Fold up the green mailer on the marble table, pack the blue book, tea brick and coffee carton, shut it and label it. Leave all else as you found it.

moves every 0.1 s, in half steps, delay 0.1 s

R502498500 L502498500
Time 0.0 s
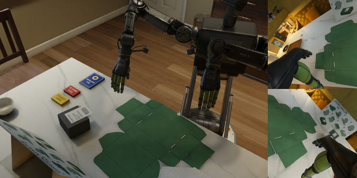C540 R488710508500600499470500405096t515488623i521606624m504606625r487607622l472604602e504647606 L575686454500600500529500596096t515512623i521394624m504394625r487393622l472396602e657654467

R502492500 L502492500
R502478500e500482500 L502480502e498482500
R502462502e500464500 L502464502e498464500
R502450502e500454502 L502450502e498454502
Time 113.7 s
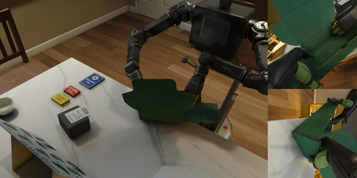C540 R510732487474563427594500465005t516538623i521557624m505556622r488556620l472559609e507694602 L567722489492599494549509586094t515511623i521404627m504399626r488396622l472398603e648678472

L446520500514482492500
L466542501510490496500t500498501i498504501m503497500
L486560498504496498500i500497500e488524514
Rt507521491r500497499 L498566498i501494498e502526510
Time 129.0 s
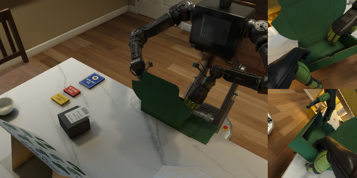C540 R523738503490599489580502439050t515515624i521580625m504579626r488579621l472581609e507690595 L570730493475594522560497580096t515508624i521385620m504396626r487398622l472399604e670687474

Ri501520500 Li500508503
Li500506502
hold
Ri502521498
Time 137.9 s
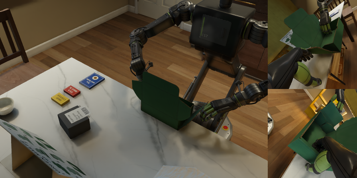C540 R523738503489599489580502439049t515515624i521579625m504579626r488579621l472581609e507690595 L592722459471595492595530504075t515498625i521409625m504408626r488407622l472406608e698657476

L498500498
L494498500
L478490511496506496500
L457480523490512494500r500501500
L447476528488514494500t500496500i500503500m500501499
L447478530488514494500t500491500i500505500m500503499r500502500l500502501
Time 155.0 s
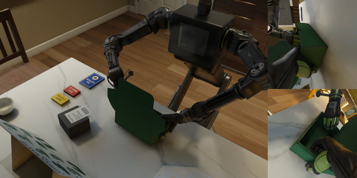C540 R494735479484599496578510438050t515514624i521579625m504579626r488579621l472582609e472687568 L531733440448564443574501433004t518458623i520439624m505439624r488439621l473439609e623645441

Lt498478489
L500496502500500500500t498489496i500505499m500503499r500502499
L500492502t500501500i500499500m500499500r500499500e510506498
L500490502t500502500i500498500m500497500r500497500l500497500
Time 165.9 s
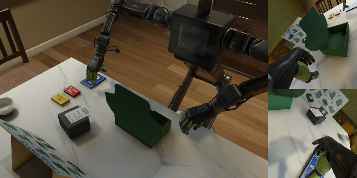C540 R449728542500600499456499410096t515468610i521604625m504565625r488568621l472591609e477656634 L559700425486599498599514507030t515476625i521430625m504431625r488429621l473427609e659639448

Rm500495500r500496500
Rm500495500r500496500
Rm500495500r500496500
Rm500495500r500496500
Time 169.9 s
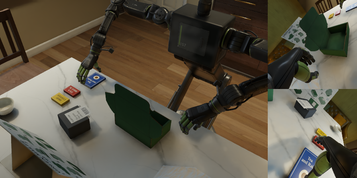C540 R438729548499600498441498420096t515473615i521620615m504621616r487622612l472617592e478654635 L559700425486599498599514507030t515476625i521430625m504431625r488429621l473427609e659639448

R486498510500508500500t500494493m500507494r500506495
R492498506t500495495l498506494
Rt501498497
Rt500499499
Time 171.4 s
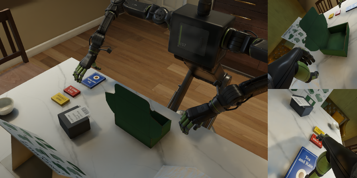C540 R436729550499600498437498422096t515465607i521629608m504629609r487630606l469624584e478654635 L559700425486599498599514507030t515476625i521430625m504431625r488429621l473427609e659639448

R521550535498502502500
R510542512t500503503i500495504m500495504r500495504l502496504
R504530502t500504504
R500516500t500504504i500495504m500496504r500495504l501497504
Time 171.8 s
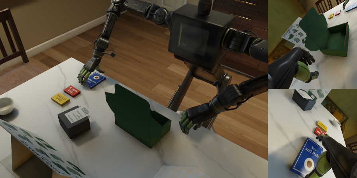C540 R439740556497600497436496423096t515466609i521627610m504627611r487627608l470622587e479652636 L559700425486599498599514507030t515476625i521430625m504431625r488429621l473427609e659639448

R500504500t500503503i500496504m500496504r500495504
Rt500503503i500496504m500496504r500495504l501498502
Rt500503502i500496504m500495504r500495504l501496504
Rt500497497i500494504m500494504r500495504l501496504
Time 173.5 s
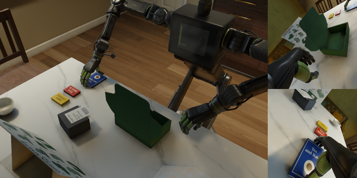C540 R438741556496600497436495423096t515467610i521617617m504613623r487611619l472603603e479653636 L559700425486599498599514507030t515476625i521430625m504431625r488429621l473427609e659639448

Rt500505503l501500500
Rt500505503i500497501m500492502l501498501
R504504502500500498500t499504502i500496502m500491502
R504506502498500500500t499504502r500497501
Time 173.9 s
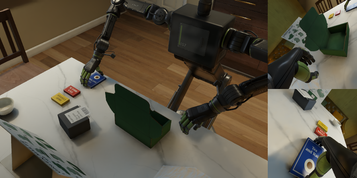C540 R439741556497600497436495423096t516473615i521614619m504613623r487613618l472604602e479653636 L559700425486599498599514507030t515476625i521430625m504431625r488429621l473427609e659639448

R502508502498500502500i500494503m501490503
R502508502496500502500t499504502m501489503
hold
R502508500
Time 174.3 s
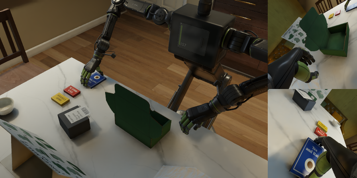C540 R439741556496600495436493423096t516475616i521615619m504614623r487614618l472604602e479653636 L559700425486599498599514507030t515476625i521430625m504431625r488429621l473427609e659639448

hold
Rt498502500i500492503r501495502
R500502500
R502478496498500502500
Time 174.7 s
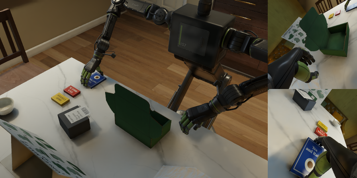C540 R439741556496600495436494423096t515476616i521615619m504614623r487614618l472604602e479652636 L559700425486599498599514507030t515476625i521430625m504431625r488429621l473427609e659639448

R508450488498496504500t499501500r501494502
R527442467498484504500
R550454449498472502500
R560466438498466500500t496502500
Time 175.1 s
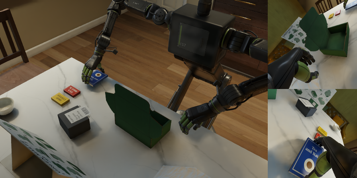C540 R443732551496600494443493418096t517474615i521614620m504613624r487613619l472604602e480650637 L559700425486599498599514507030t515476625i521430625m504431625r488429621l473427609e659639448

R562468434500464500500
R564470432500462500500
R564470432498462500500
R564470434498464500500
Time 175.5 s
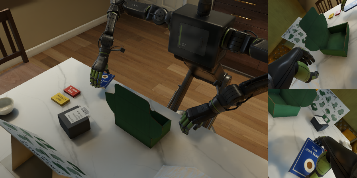C540 R457726536498600493468493405096t516474615i521614620m504613624r487613619l472604602e477655634 L559700425486599498599514507030t515476625i521430625m504431625r488429621l473427609e659639448

R564470434500464500500t496502501r501495502
R564472432500464500500
R562476432498464500500e476548441
R560478434498464500500r500494502
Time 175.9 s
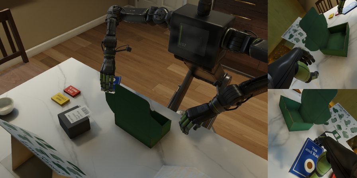C540 R471720521500600493495493400096t515474615i521613620m504613624r488613619l472604602e473666626 L559700425486599498599514507030t515476625i521430625m504431625r488429621l473427609e659639448

R558480432500464500500
R556484432500464500500
R554488432498464500500
R554492432498464502500
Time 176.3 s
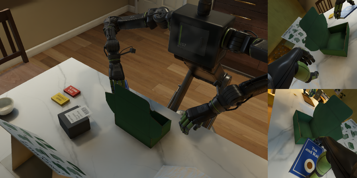C540 R484717506502600493523492403096t515474615i521613620m504612624r487613619l472604602e468676609 L559700424486599498599514507030t515476625i521430625m504431625r488429621l473427609e659639448

R554494432498464502500
R552494432500464500500
R550496429500464500500
R550498429498464500500
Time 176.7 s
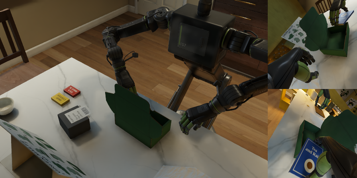C540 R496716490504600494549492413096t515474615i521613620m504612624r487613619l472604602e467683588 L559700424486599498599514507030t515476625i521430625m504431625r488429621l473427609e659639448

R550500431498464500500
R546508431498470500500
R542520429500478500500t498502501m500491501r501493502
R536540435500488500500e530510427
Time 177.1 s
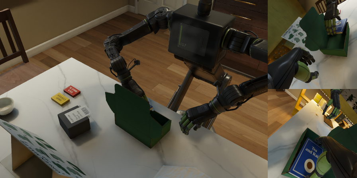C540 R506718474506600494569492428096t515474615i521613620m504612624r487613619l472604602e472686567 L559700424486599498599514507030t515476625i521430625m504431625r488429621l473427609e659639448

R528558445
R513570468498500502500
R504572490
R500558500
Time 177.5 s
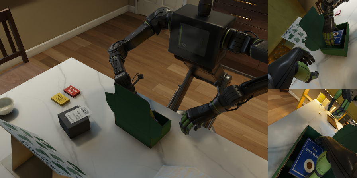C540 R511732464505600495572493431096t516474615i521613620m504612624r487612619l472604602e478690555 L559700424486599499599514507030t515476625i521430625m504431625r488429621l473427609e659639448

R500542502t498502501i500496502m501493502r500496502
R500522502t499501500i500499500m500498500r500499501
R500506502t500499499i500501499m500501499r500501499l500501499
Rt499496498i500503498m500503498r500503498l500503498
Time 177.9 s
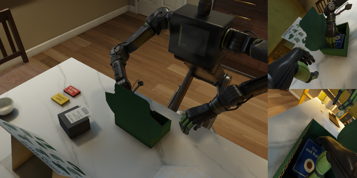C540 R511740464505600494572493431096t517473615i521614619m504613624r487613619l472604602e481695555 L559700424486599498599514507030t515476625i521430625m504431625r488429621l473427609e659639448

Rt499495497i500505497m500505497r500503498l500506496
R500500502t499492492i500510492m500512490r500513490l499514489
Rt499494493i500508494m500508492r500510492l499511491
Rt499500499m500507493r500508493l499508493
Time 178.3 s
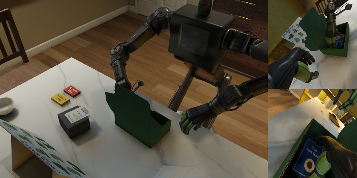C540 R511740464505600494572493431096t516466609i521621614m504621617r487621613l472614595e481695555 L559700424486599499599514507030t515476625i521430625m504431625r488429621l473427609e659639448

Rt499504504l499505495
Rm500501499
hold
hold
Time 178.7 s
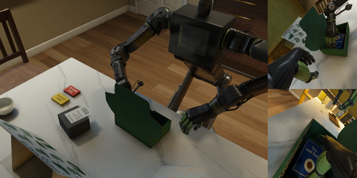C540 R511740464505600494572492431096t515469611i521624612m504625613r487625609l471620589e481695555 L559700424486599499599514507030t515476625i521430625m504431625r488429621l473427609e659639448

hold
R500498504
R498498506
hold
hold
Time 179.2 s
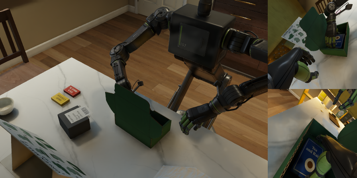C540 R511740464505600494572492431096t515469612i521624612m504625613r487625609l471621588e481695556 L559700424486599498599514507030t515476625i521430625m504431625r488429621l473427609e659639448

hold
R500454504
R498410510t500504503i500493505m500494505r500495504l501496504
R487398526t500511507i500487509m500488509r500489509l501491509
R481416545t500512508i500487509m500488509r500488508l501491509
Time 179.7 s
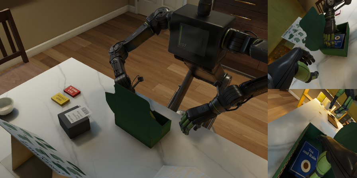C540 R511731465505600494572492431096t515469612i521624613m504624614r487625610l471620589e478691556 L559700424486599499599514507030t515476625i521430625m504431625r488429621l473427609e659639448

R468436559502508498500i500488508m500487508r500488508l501490508e464468551
R458456567502516498500i500488506m500487505r500487505l501489508
R448476566502524500500t500502501i500487504m500487503r500489504l500487508
R442492564502532500500t500505502i500487502m500488501r500489502l500490506
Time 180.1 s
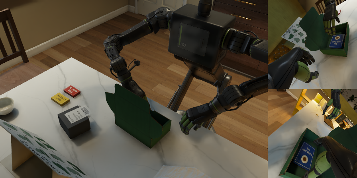C540 R504716476505600494568492427096t515481620i521608623m504608624r487610620l472606601e471685567 L559700424486599499599514507030t515476625i521430625m504431625r488429621l473427609e659639448

R440498562502536498500t500513504i500489500m500488500r500486501l500491504
R438498562502536498500i500496500m500490500r500488500l500497502
R438498560502536500500t500510502i500495500m500495500r500496500l500499501
R436500558502538500500t500505501m500497500r500497500l500497501
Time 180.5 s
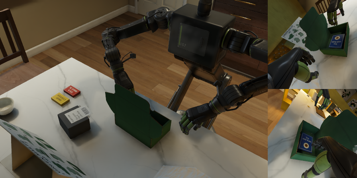C540 R491715490504600494546493412087t515492624i521593625m504593625r487593622l472595607e467682586 L559700424486599498599514507030t515476625i521430625m504431625r488429621l473427609e659639448

R434504556504536500500t500506500
R428506554504536500500t500506500
R424508552502536500500
R421508548502536500500t500501500i500499500
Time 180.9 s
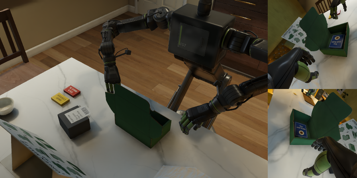C540 R476716502503600496520495402076t515499624i521590625m504590625r487591622l472592608e467678602 L559700424486599498599514507030t515476625i521430625m504431625r488429621l473427609e659639448

R417512543502536500500t500505501i500496500m500498500
R411514541502536502500t500502500i500499500m500499500e505478534
R407516539502536502500t500502500i500501500e503480524
R405518537502536500500m500501500
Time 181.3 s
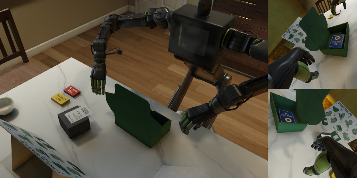C540 R457719512501600496492497400070t515504625i521588625m504589625r487590622l472592608e468673612 L559700425486599498599514507030t515476625i521430625m504431625r488429621l473427609e659639448

R405518537502536500500
R403518537502538502500
R403518537502538502500
R403518535502536500500
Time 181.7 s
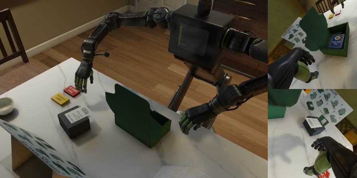C540 R435723520501600498464498407071t515504624i521590625m504590625r487590622l472592608e469672615 L559700424486599498599514507030t515476625i521430625m504431625r488429621l473427609e659639448

R405518535504536500500
R411516533504534502500
R445508520502520502500
R484500508500506502500
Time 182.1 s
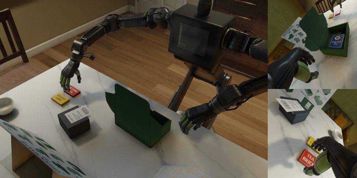C540 R414728528501600500440500420071t515504624i521590625m504590625r487590622l472592608e468674612 L559700425486599498599514507030t515476625i521430625m504431625r488429621l473427609e659639448

hold
R504496500
hold
hold
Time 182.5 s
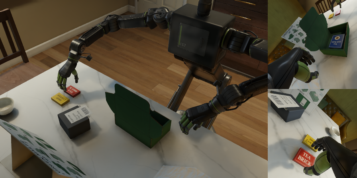C540 R412728529500600500438500421071t515504624i521590625m504590625r487590622l472592608e468674611 L559700425486599498599514507030t515476625i521430625m504431625r488429621l473427609e659639448

R502498498
R504498496
hold
hold
hold
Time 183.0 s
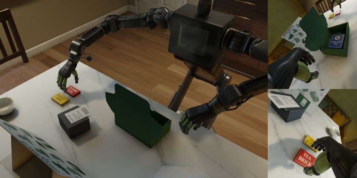C540 R412729528500600500438500421071t515504624i521590625m504590625r487590622l472592608e468675611 L559700425486599498599514507030t515476625i521430625m504431625r488429621l473427609e659639448

R502522502500502500500
R502548504500504500500t500505500i500495500m500495500r500496500l500492501
R502552504500504500500l500491501
R502538502t500505500i500495500m500495500r500496500
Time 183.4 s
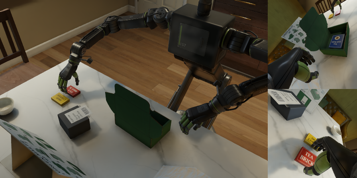C540 R412734529500600500437500422070t515504624i521589625m504589625r487590622l472590608e469676610 L559700425486599498599514507030t515476625i521430625m504431625r488429621l473427609e659639448

R502520500t500504500i500495500m500495500r500495500l500494500
Rt500504500i500495500m500495500l500494500
Rt500504500i500495500m500495500r500495500l500494500
Rt500504500i500495500m500495500r500495500l500494500
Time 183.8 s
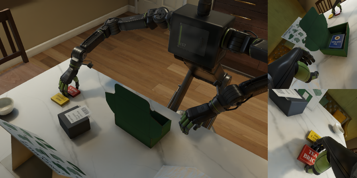C540 R412739529500600500436500423058t515510624i521582625m504583625r487584622l472580609e469678610 L559700425486599498599514507030t515476625i521430625m504431625r488429621l473427609e659639448

Rt500504500i500495500m500495500r500495500l500494500
Rt500499500i500499500m500495500r500495500l500494500
Rt500502500i500499500m500499500r500495500l500502500
Rt500507500i500497500
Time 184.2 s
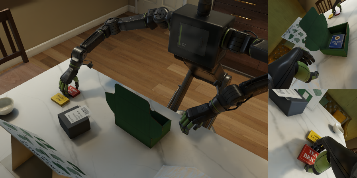C540 R412739529500600500436500423053t515511625i521579625m504579625r487579622l472572609e469678610 L559700424486599498599514507030t515476625i521430625m504431625r488429621l473427609e659639448

Rt500510500r500499500
Rt500510499i500496499m500499499
Ri500495499m500498499l500499500
hold
Rt499508499i500495500
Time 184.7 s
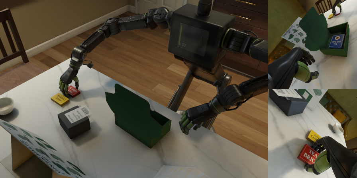C540 R412739529500600500436500423052t516513624i521579625m504579625r487578622l472575609e469678610 L559700425486599498599514507030t515476625i521430625m504431625r488429621l473427609e659639448

hold
hold
R512470496
R528444491
R559440478500502502500
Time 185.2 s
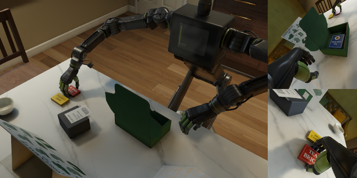C540 R413738529500600500436500423052t515512624i521579625m504579625r487578622l472575609e469678610 L559700425486599498599514507030t515476625i521430625m504431625r488429621l473427609e659639448

R589458469e500480514
R601466463
R601468463
R603470463
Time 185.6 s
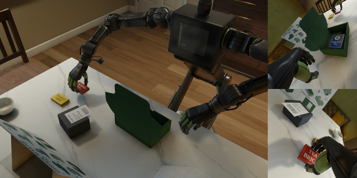C540 R429728522499600500436500423052t515512624i521579625m504579625r487578622l472575609e469674614 L559700425486599498599514507030t515476625i521430625m504431625r488429621l473427609e659639448

R603470463
R601468463
R599468461
R597472459
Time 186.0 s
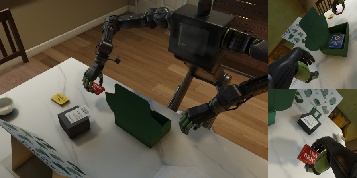C540 R452722514499600500436500423052t515512624i521579625m504579625r487578622l472575609e468676610 L559700424486599498599514507030t515476625i521430625m504431625r488429621l473427609e659639448

R597476455
R594480449500500500500e496528418
R592484445e501526408
R586488439e507526400
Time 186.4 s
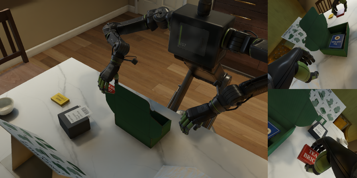C540 R473717504499600500435500424052t515512624i521579625m504579625r487578622l472575609e467682595 L559700424486599498599514507030t515476625i521430625m504431625r488429621l473427609e659639448

R584490433e515526392
R582494428498502500500e525522389
R580496426e533518391
R576500424e539514395
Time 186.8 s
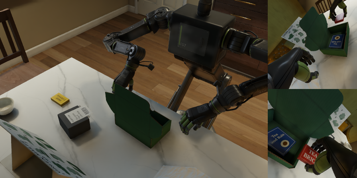C540 R492715489499600500435500424052t515512624i521579625m504579625r487578622l472575609e471687572 L559700424486599498599514507030t515476625i521430625m504431625r488429621l473427609e659639448

R572506424e545510403
R562524424e549512417
R548542425e548516435
R532560445e539522461
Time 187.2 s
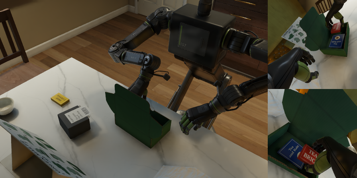C540 R508718471499600501435500424052t515512624i521579625m504579625r487578622l472575609e481690551 L559700424486599498599514507030t515476625i521430625m504431625r488429621l473427609e659639448

R517570469
R506564488
R500546500t499506500i500497500m500499501
R498526504t500502500i500499500m500499500r500499500
